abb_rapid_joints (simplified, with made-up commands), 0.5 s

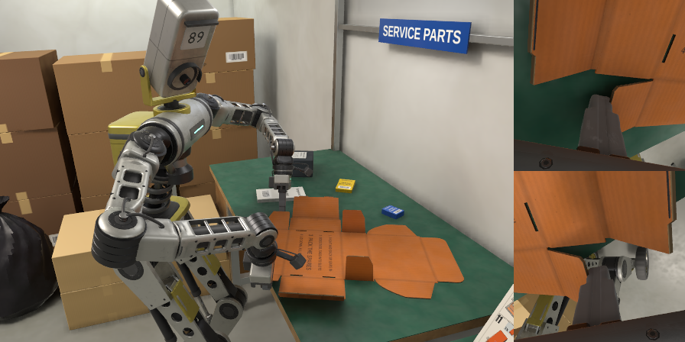R joints 55 74 -76 117 -89 64 34, 342 -246 828, -3 37 -93, 5 -93 -37, 0. L joints 57 61 -81 127 -106 64 67, 322 146 827, 2 -36 -93, 6 -93 36, 0. Torso joints 391. Base. Camera 521 -1092 1469, -20 91 -37, 98 21 -4
T_ROB_R: MoveAbsJ [55.0,74.1,-75.7,117.3,-88.8,64.2,34.5], v10, fine, tool0;
T_ROB_R: g_MoveTo 0.0;
T_ROB_L: MoveAbsJ [57.0,61.4,-80.5,127.4,-106.0,64.1,67.1], v10, fine, tool0;
T_ROB_L: g_MoveTo 0.0;
Set_torso [391.1];
Set_base [0.0,0.0,0.0];

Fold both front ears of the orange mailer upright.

T_ROB_R: MoveAbsJ [54.7,72.6,-74.1,119.6,-78.1,57.3,32.8], v150, fine, tool0;
T_ROB_L: MoveAbsJ [55.3,58.4,-77.1,128.1,-101.6,54.7,67.4], v150, fine, tool0;
